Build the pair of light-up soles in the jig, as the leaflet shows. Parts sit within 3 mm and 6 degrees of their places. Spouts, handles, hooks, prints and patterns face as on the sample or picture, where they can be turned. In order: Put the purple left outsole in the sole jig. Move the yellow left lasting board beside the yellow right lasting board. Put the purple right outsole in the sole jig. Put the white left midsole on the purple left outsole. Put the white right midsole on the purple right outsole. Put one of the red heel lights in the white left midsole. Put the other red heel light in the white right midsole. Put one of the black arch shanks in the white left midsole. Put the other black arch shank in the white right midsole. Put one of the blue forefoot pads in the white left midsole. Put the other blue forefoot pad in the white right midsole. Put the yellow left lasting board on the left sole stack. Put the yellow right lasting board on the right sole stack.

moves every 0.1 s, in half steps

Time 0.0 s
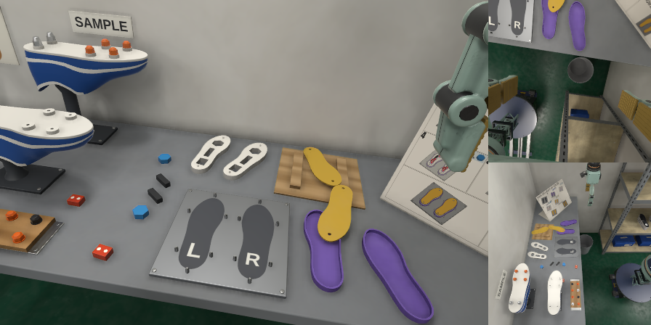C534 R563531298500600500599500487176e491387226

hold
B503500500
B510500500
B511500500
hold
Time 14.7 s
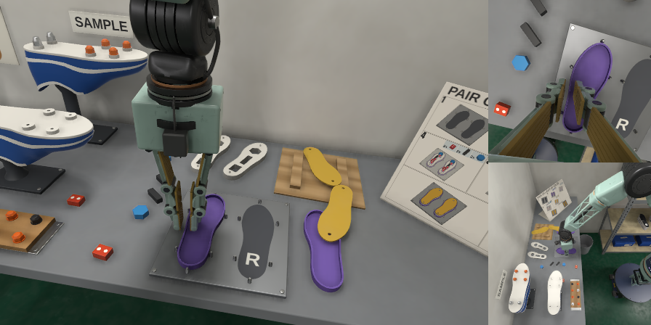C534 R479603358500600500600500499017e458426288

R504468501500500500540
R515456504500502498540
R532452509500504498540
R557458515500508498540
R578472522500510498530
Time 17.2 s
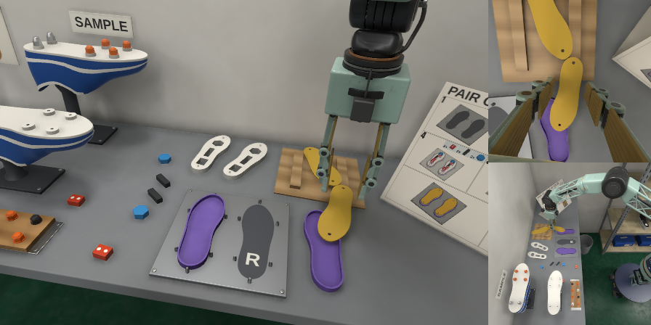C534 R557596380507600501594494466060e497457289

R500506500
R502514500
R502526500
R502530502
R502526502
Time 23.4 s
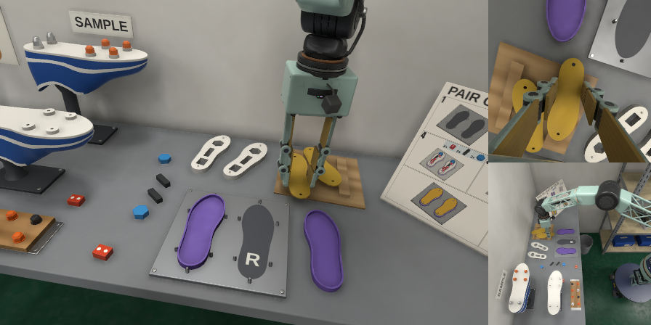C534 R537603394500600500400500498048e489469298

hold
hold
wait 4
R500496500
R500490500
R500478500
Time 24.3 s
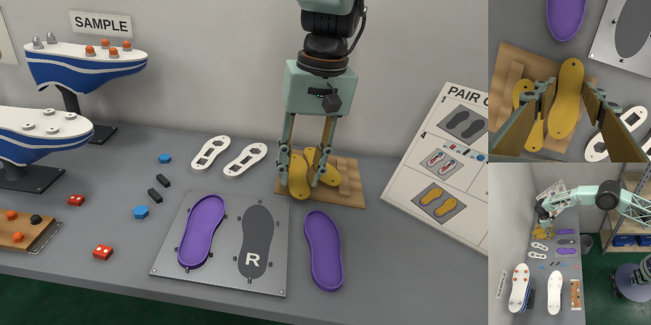C534 R537602394500600500400500498053e489469298

R501468496500500500463
R505458481500504500500
R510458464500508500500
R521464438500510500500
R527478417500514502500
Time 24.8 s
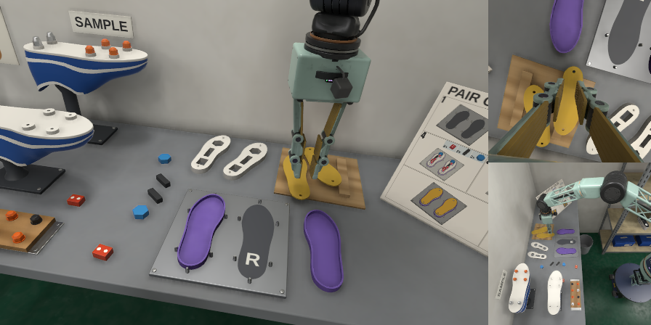C534 R539593387501600500400501502018e489456292

R529488404498518502500
R529494400498518502500
R531502400498518500500
R531506402496518501500
R527516415496514501500
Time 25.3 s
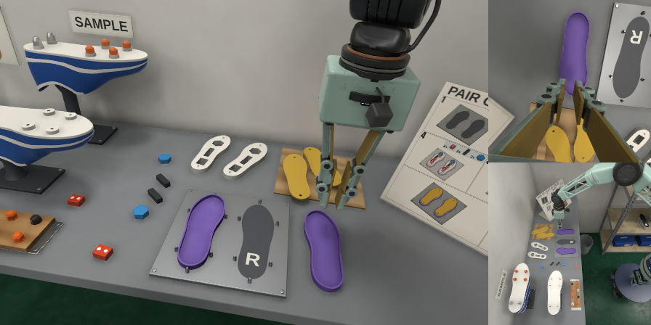C534 R547592361500600502402500519016e496437279

R523526429496512501500
R515532453
R508532472
R502524489
R501512496498502500500
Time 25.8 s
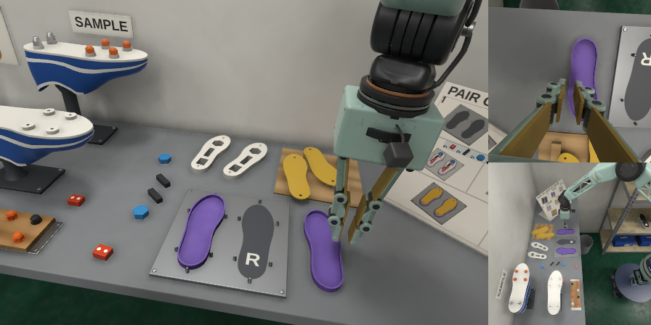C534 R550599349500600501403500524016e500436276

hold
hold
hold
R500506502
R500514502
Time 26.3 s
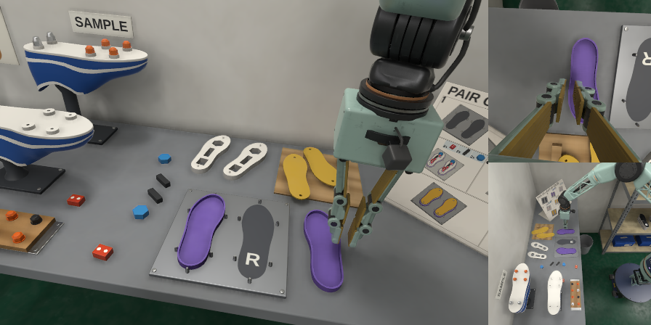C534 R551600350500600500403500525016e500437276

R500524502
R500528500
R500526500
R500518500
R502508502
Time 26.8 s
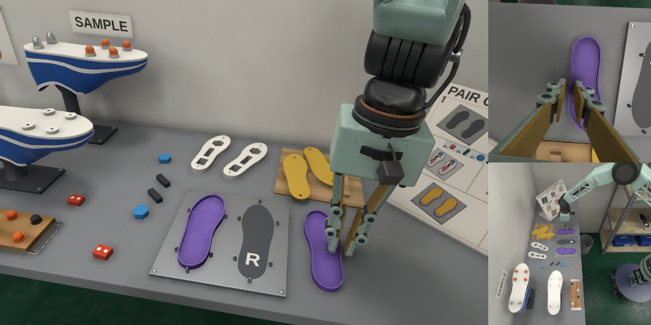C534 R551606350500600500403500525016e501441278

hold
R500502500
R500500500500500500484
R500500500
hold
hold
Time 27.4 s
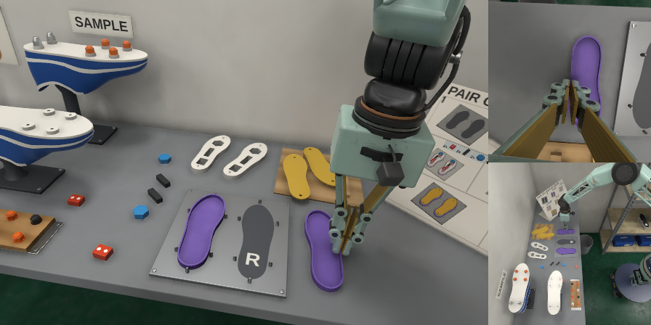C534 R551606350500600500403500525003e502442278

hold
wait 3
R500496500
R500490500
R500478500
R496466501
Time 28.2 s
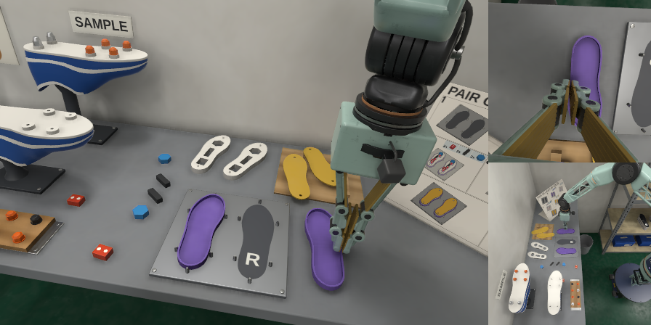C534 R551604350500600500403500525002e501440277

R486454500
R472448500
R448452504498502500500
R424464506
R408484509498502500500
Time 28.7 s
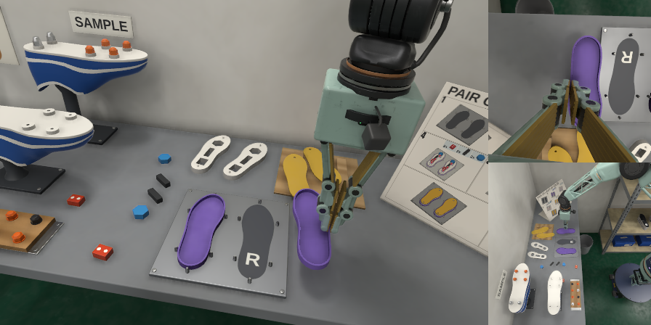C534 R540592351500600501403500526002e493429275

R404500507498502500500
R414518508498502502500
R430530505499502504500
R456536503
R476534502
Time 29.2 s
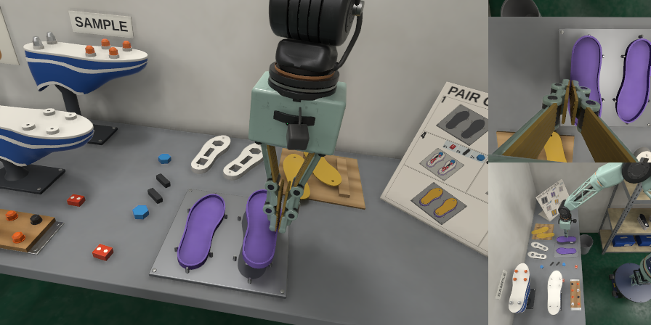C534 R520597352501600500404501528002e482427280

R492522501
R500512500
hold
hold
hold
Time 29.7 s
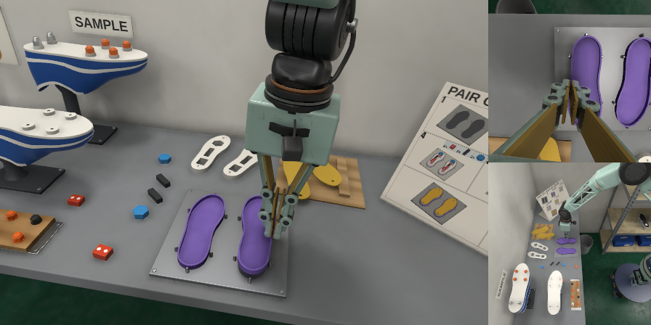C534 R519600352500600500404500528002e483429281

R500504502
R498510502
R498516502
R500516502502500500500
R502514502
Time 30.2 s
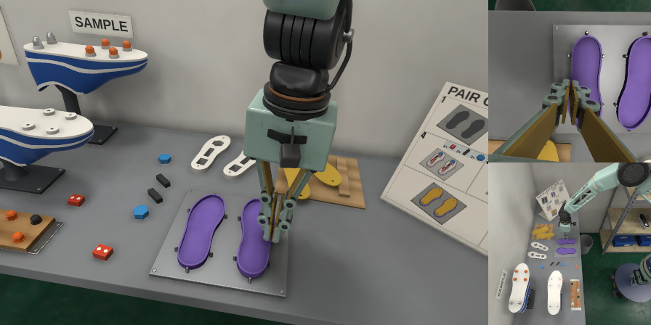C534 R519604353500600501404499527003e483431282

hold
R500502500
hold
hold
R500500502
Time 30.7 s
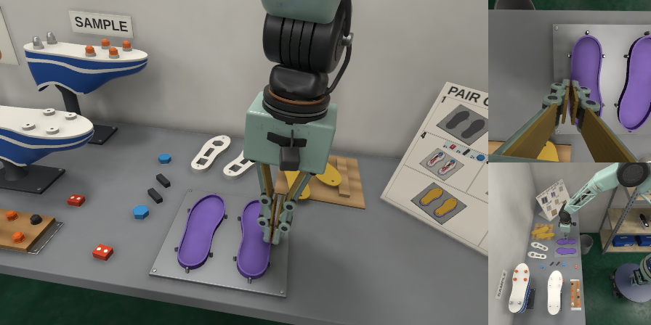C534 R519604353500600500404500527003e483432282

R500500502500500500511
hold
hold
hold
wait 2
R500496500
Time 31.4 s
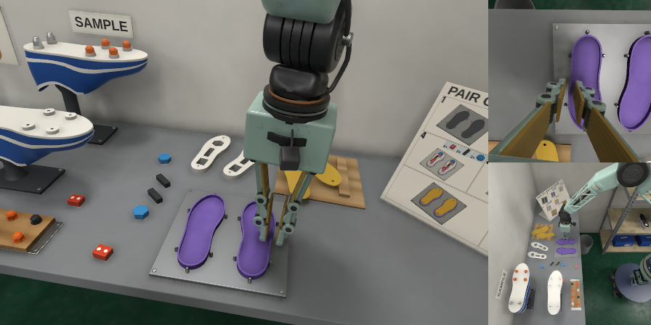C534 R519604353500600500404500527017e483432283

R500490500
R500474500500498500500
R498462502500494500540
R490454514500480500540
R484454527500462500540
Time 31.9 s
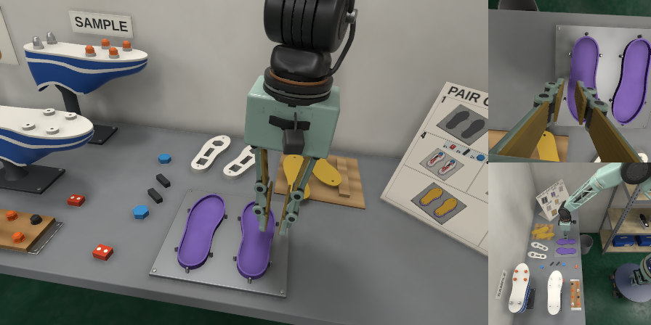C534 R519597354500600501402500521029e482427280

R476464540500442500532
R471478549498428500500
R468494554498420500500
R468498556500418500500
R468498556502420500500
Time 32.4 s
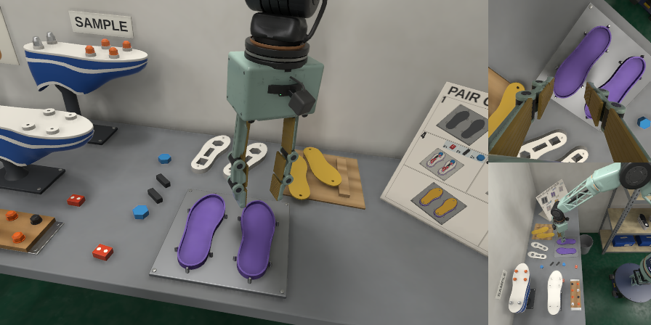C534 R512591366500600500409499458061e475430285

R466500556502420500500
R466502554502420500500
R468500556502420500500
R468500556502420500500
R468502556502420500500
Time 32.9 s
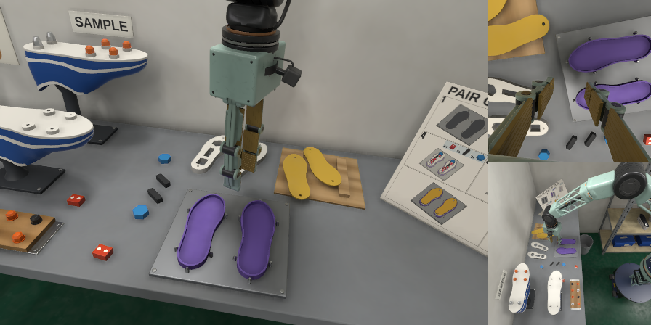C534 R503591381500600499462499408061e469437292

R466500554502420500500
R468500554502420500500
R468502556502420502500
R468500556502420502500
R468502556502420500500
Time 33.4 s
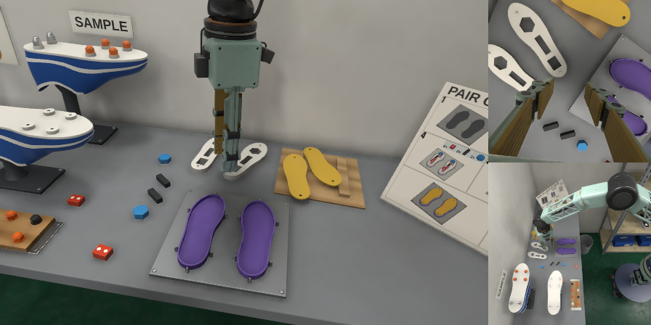C534 R494591396500600499535499406061e464447299

R468502556502420500500
R466504554502420500500
R468506554502420500500
R470514553502428502500
R470522551502438502500
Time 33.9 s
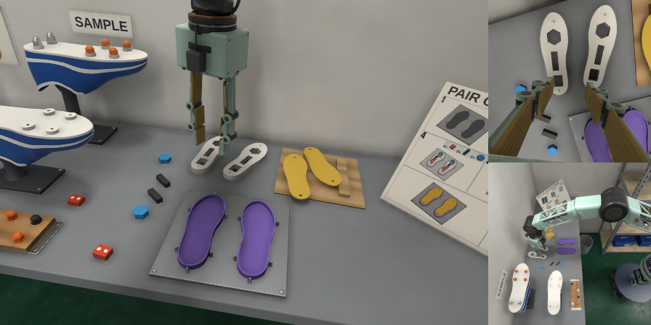C534 R486592410500600499588499452061e458461306

R476530540502458500500
R484530527504480499500
R494524515504494499500
R499514506
R498504502
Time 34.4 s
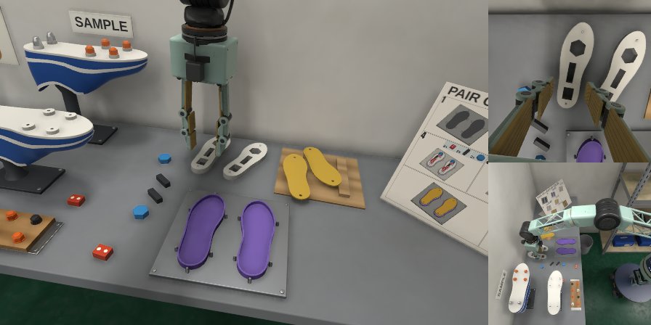C534 R482598417500600499596499472061e456471310

R500502500
hold
hold
R500506498
R500512498
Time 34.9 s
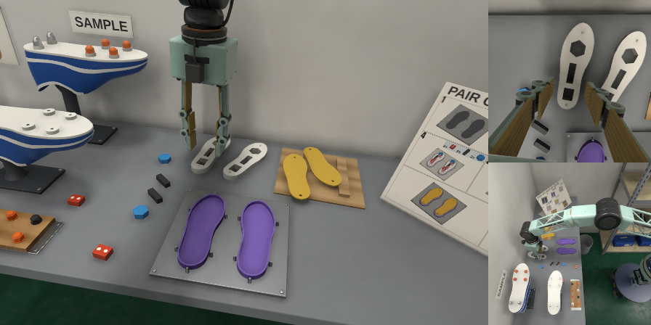C534 R482599417500600500596500471061e456470310

R500520500
R500524500
R500522500
R500516500
R500508500
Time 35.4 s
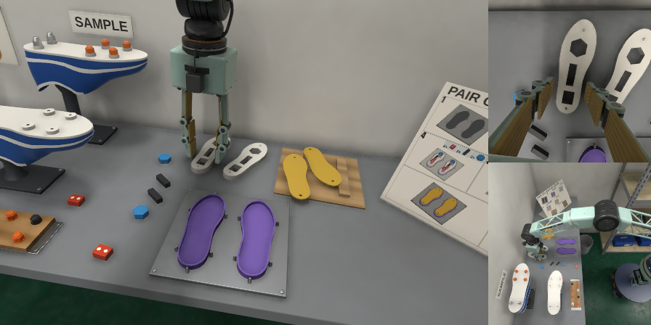C534 R482604417500600500596500471061e456473311

R500506500
hold
R500500500500500500479
hold
hold
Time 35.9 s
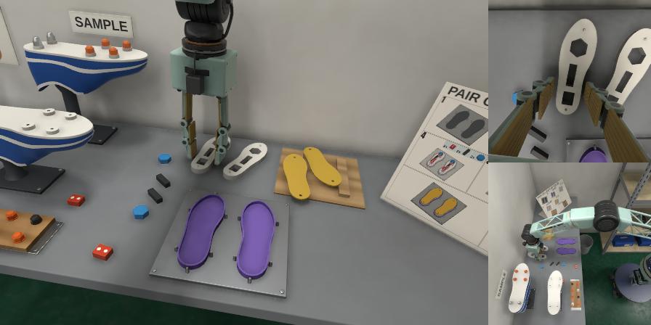C534 R482605417500600500596500471053e456473311

hold
hold
hold
hold
R500500500500500500490
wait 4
R500496500
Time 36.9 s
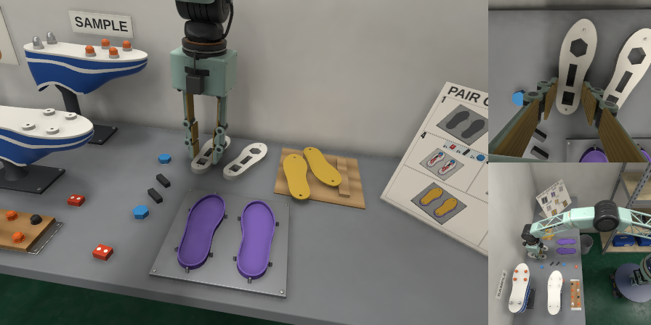C534 R482605417500600500596500471045e456473311

R500492500
R500478500
R499468496
R499454484500498500500
R501450469500496500500
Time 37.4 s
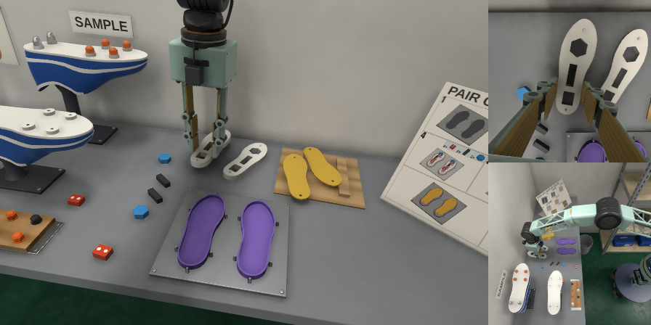C534 R482599415501600501596500472045e456467309

R503454443498494502500
R504468420498494502500
R505482402498492500500
R505490394496490501500
R507498394494490501500
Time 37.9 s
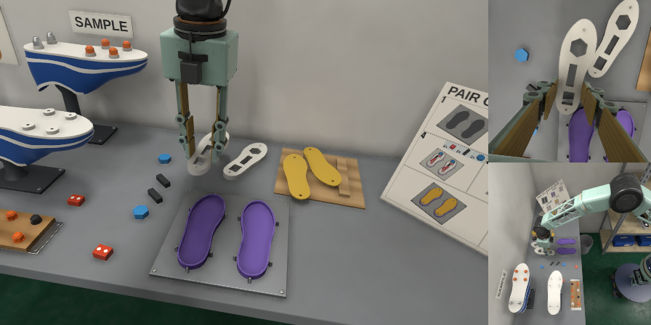C534 R483591394501600503598500478045e457440298

R505500394494492501500
R503500394494492501500
R505500394494492501500
R508504395494492501500
R506508398494492501500
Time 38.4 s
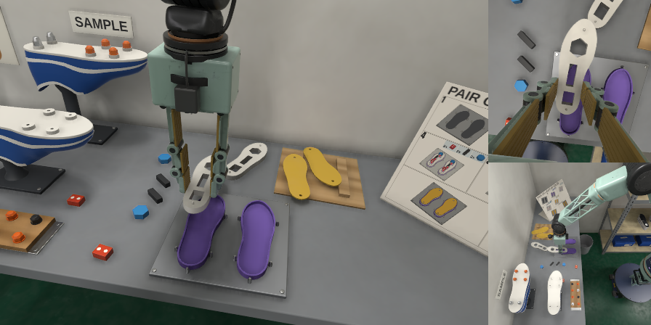C534 R484591366500600502599500486045e459422286

R504516410496492501500
R504524426496494501500
R502530451
R502530471496498501500
R500522490
